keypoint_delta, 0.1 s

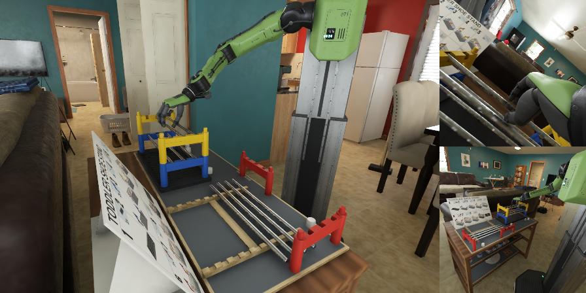R -204 244 921, -28 95 -13, -77 -30 -56, 26, tips 15 26 124, 24 67 126, 6 67 125, -10 40 66. Base. Camera 441, 1 34 94, 100 -3 0

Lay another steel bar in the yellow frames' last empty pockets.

R500492500503502503496499498t500500500i500500500m500500500r500500501 B500500500
